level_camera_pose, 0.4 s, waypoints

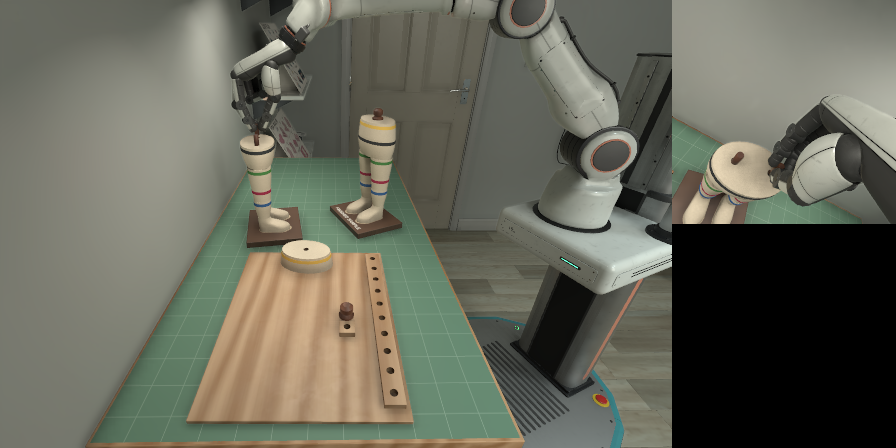R -193 207 852, -7 100 0, -100 -7 5, 0, tips 22 55 175, 34 75 178, 8 74 177, -14 60 80, -31 59 72. Base. Camera 492, 0 50 87, 100 -1 0
R452552463493600500400493505000t500500500i500500500m500500500r500500500l500500500 B500500500

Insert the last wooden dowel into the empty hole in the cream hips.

R452554463492600500400492505000t501507498i498496499m500497498l501500500
